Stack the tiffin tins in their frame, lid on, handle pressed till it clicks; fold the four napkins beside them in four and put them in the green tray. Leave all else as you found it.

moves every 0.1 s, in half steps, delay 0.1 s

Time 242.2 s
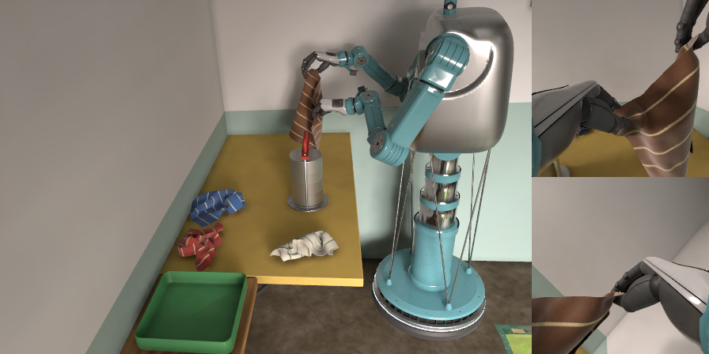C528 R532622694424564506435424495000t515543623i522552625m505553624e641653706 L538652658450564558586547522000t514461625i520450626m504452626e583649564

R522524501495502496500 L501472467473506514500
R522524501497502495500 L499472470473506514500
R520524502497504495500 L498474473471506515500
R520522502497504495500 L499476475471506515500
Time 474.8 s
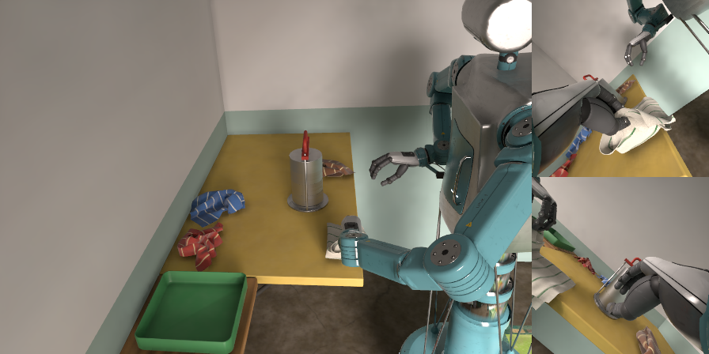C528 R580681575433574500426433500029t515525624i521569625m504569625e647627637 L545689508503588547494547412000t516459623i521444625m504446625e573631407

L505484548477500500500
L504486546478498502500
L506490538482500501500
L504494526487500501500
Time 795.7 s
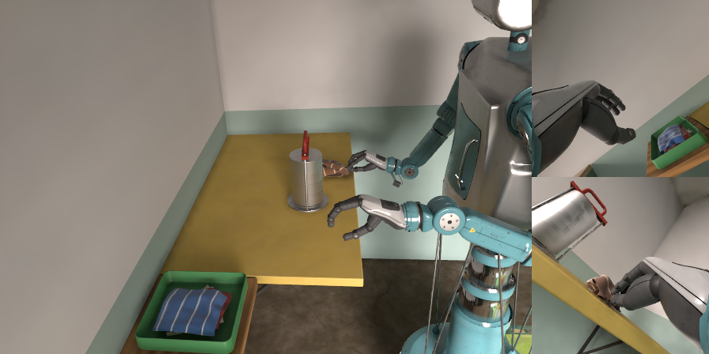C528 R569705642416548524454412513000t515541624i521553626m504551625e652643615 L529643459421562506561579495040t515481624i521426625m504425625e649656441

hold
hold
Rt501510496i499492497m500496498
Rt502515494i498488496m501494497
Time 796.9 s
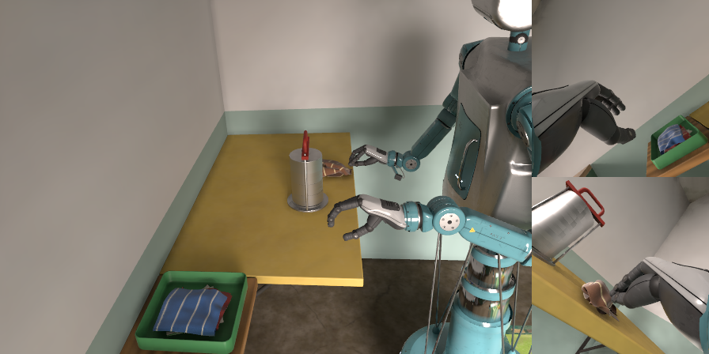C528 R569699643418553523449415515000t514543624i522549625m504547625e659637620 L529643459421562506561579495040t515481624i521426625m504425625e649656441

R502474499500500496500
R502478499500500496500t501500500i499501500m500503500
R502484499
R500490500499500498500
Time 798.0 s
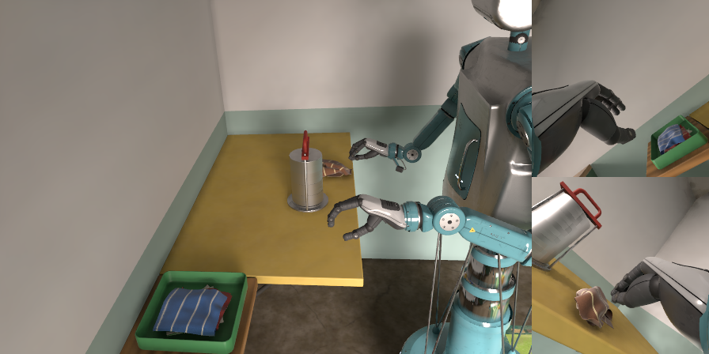C528 R570693642421556523446417515000t514544625i521552626m504549625e663630625 L529643459421562506561579495040t515481624i521426625m504425625e649656441

hold
Rt502505498i500495498
Rt501505498i499495498
Ri499495498
Rt502508497i499493497m500498498
Rt502509496
Rt502510496i499492497m500497498
Rt502514495i498490496m501496498
Rt502515494i498489495
Rt502514495i498489496
Rt503513495i499490496
hold
Rt502510496i499491496m500497498
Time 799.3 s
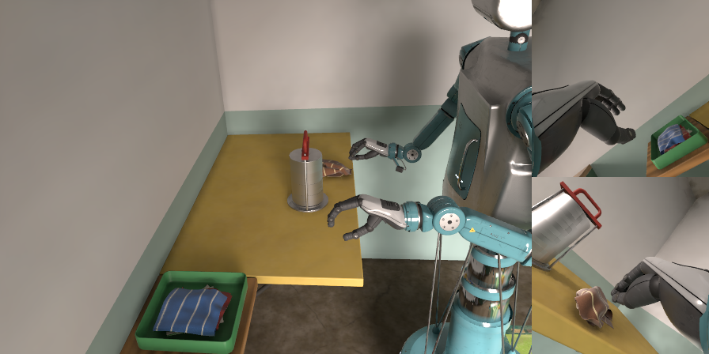C528 R570693642421556523446417515000t514544624i521551626m505550625e663630625 L529643459421562506561579495040t515481624i521426625m504425625e649656441

Rt502511496
Rt502512495i499490496m500496498
Rt503514495i499489496
hold
Rt503512496i499490496
Rt502510497i500491497m500497499
Rt502509497i500492497
Rt502508497i499493497m500498499
Rt502503499i499496499m500499500
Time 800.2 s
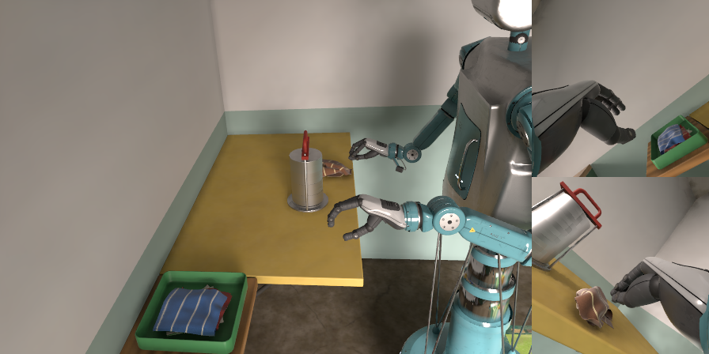C528 R570693642421556523446417515000t514545624i522551626m504550625e663630625 L529643459421562506561579495040t515481624i521426625m504425625e649656441

Rt502501500i499499500m500501500
Rt502505498i500498499m500499499
Rt502506498i500497498m500499499
Rt502509497i499494498m500498499
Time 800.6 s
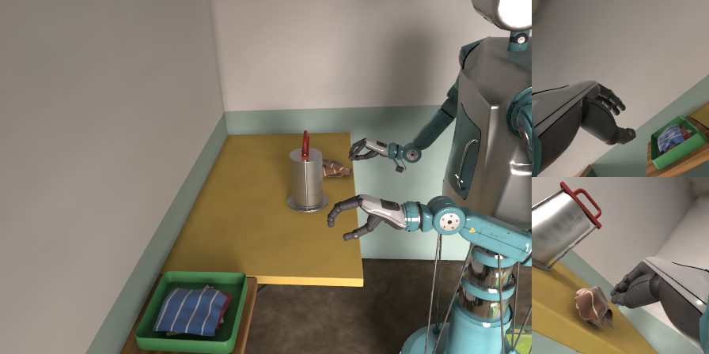C528 R570693642421556523446417515000t514543625i521551626m504550625e663630625 L529643459421562506561579495040t515481624i521426625m504425625e649656441

Rt502513495i499491496m501496498
Rt502513495i499490496
Rt502510497i499492497m500497499
Rt503512495i498491496m500496498
Rt502511495
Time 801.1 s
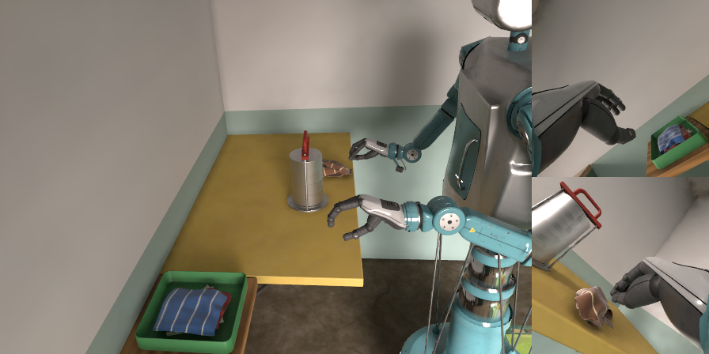C528 R570693642421556523446417515000t514545624i522551626m504550625e663630625 L529643459421562506561579495040t515481624i521426625m504425625e649656441

Rt502509497i499492497m500497499
Rt503512496i499490496m500496498
Rt503513495
Rt502509497i499492497m501497499
Ri499493497
hold
Rt502508497m500497498
Rt502509497i499492497m500497498
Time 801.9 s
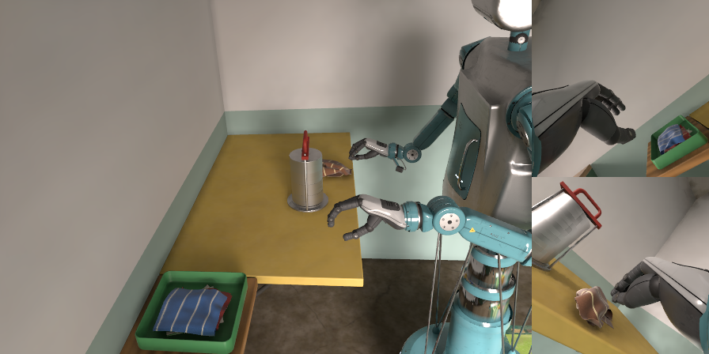C528 R570693642421556523446417515000t514544624i521551626m504550625e663630625 L529643459421562506561579495040t515481624i521426625m504425625e649656441

Rt502510496
Ri499491497
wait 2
Rt502509497i499492497
hold
Rt502508497
Ri500493497
hold
Rt503510497i499492497
Rt503512496m500497498
R502500499i498491496
R506502499500498500500t502508497i499494497m500499499
R512504497t502503499i500497498m501500500
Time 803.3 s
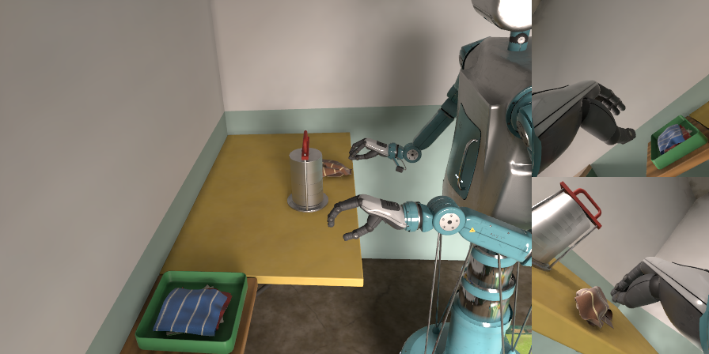C528 R570693642421556523446417515000t514545624i521551626m504550625e663630625 L529643459421562506561579495040t515481624i521426625m504425625e649656441

R519510496500498500500t502492500i500507500m500507500
R525512495500496500500t502493501i500504500m500503500
R524516493t501491501i500505500m500507500
R520520495500498500500t500497501i500501500m500502501
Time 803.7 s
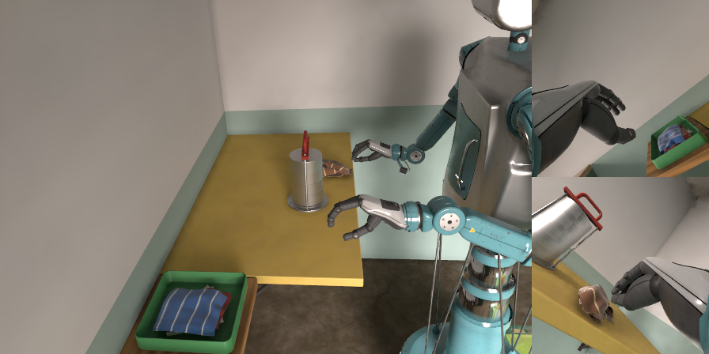C528 R574695641420556521446417514000t515541624i521555625m504554625e665630625 L529643459421562506561579495040t515481624i521426625m504425625e649656441

R512524497t500493500i500506500m500507500
R503526498500498500500t500498500i500502500m500501500
R497526499t500494500i500506500m500506500
R496524500t500499500i500501500m500501500
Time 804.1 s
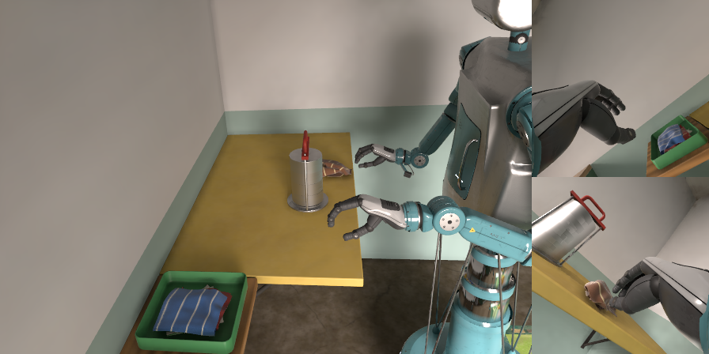C528 R577700640420556520445417513010t515534625i521560625m504559625e664633623 L529643459421562506561579495040t515481624i521426625m504425625e649656441

R494524501t500494500i500506500m500507500
R491526501t500499500i500501500m500501500
R487526501t500494500i500506500m500506500
R482528501t500499500i500501500m500501500
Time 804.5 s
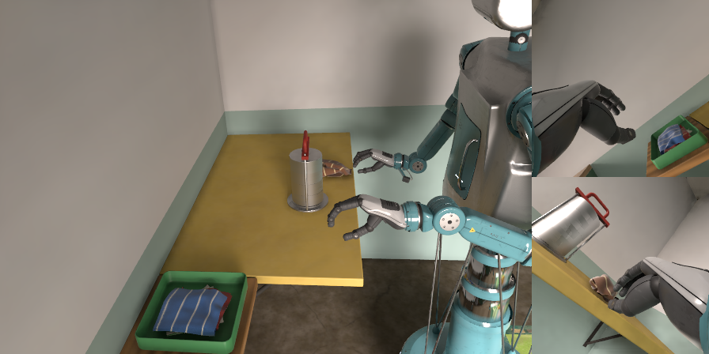C528 R575705641420556520446417513018t515530625i521564625m504564625e660638619 L529643459421562506561579495040t515481624i521426625m504425625e649656441

R481528504t500494500i500506500m500506500
R485526502t500499500i500501500m500501500
R489520502t500494500i500506500m500506500
R494514501t500499500i500501500m501500500
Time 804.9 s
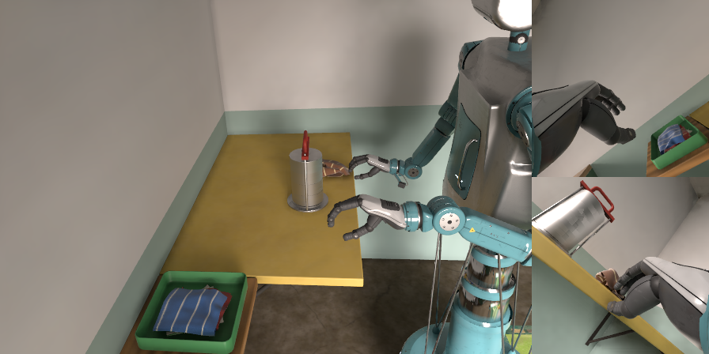C528 R572711641420556520446417513027t515526625i521568625m504568625e653643615 L529643459421562506561579495040t515481624i521426625m504425625e649656441

R498510501t501495500i500504500m500504500
R498508501t501496500
R498506501500500500500t501495500i500502500m500503500
Rt500498500
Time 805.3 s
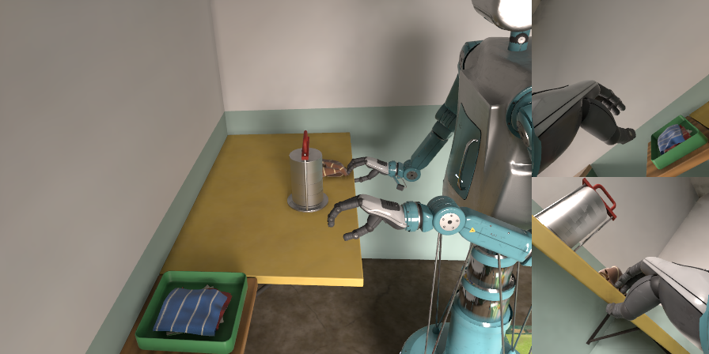C528 R571713641420556520446417513034t515522625i521572626m504572625e650645613 L529643459421562506561579495040t515481624i521426625m504425625e649656441

hold
Rt500501500
hold
R502502499i500499500
R504502500i500498500m500499500
R506502499
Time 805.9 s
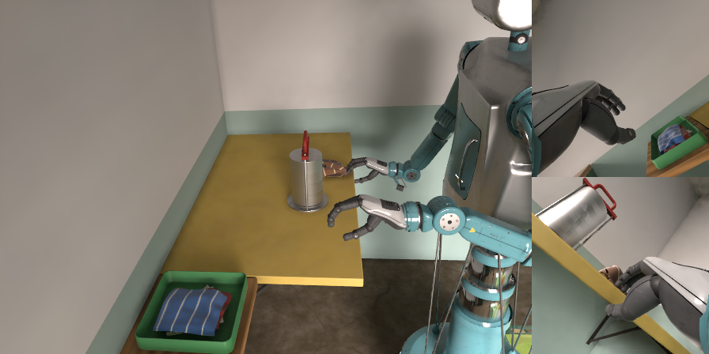C528 R571714641419556520446417513037t515521625i521574626m504573625e650646612 L529643459421562506561579495040t515481624i521426625m504425625e649656441

R509500499m500498500
R511500498
R511500498t500501500i500497500m500498500
R509500499
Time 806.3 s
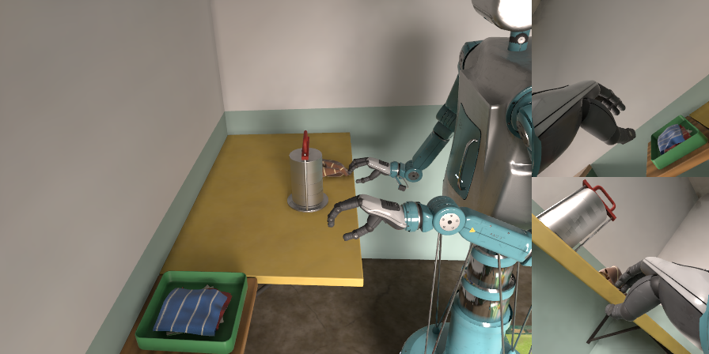C528 R573714641419556520446417513037t516521625i521574626m504573626e651645613 L529643459421562506561579495040t515481624i521426625m504425625e649656441

R510500501i500497499m500498499
R512502500m500498499
R511502498i499496499m500497499
R508500498
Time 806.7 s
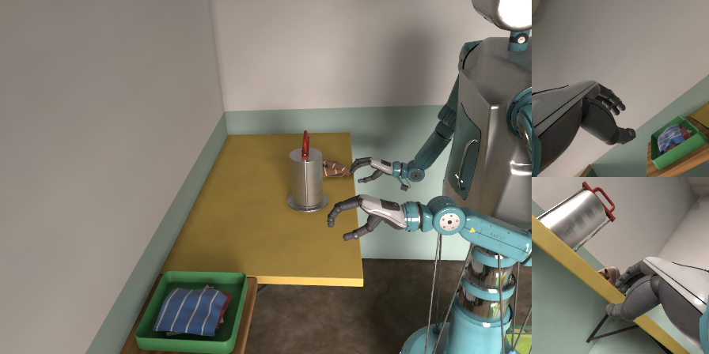C528 R575714641419556520446417513035t516522625i521573625m504572625e653645613 L529643459421562506561579495040t515481624i521426625m504425625e649656441

R504500500
R503502501
Rm500498500
hold
Ri500497500
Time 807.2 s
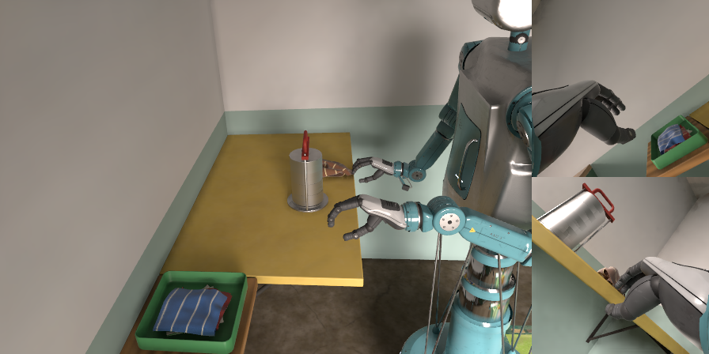C528 R576713641419556520446417513034t516522625i521571625m504571625e654645613 L529643459421562506561579495040t515481624i521426625m504425625e649656441

Rt499499500i501499500m499500500
R502498499m500501500
R502494499
R502488499t500497500i500502500m500504500
R500484500t500499500i500502500m500501500
R501482502t500495500i500506500m500505500
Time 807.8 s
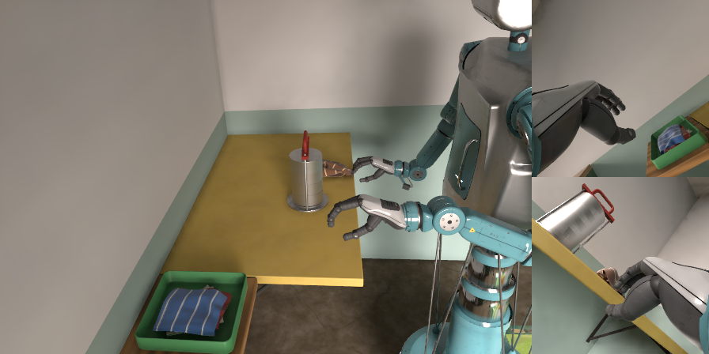C528 R576712640420556520445417513036t515521625i522571625m504572625e656643614 L529643459421562506561579495040t515481624i521426625m504425625e649656441

R500482500t500499500i500502500m500501500
R497482499t500495500i500506500m500506500
R493484500t500499500i500501500m500501500
R493488500t500495500i500505500m500504500
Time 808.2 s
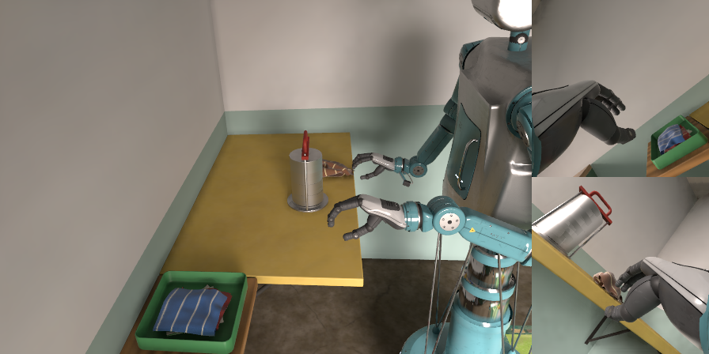C528 R576708640420556520445417513043t515518625i521576625m504576625e659640617 L529643459421562506561579495040t515481624i521426625m504425625e649656441

R496490500
R498494501
hold
R498500501
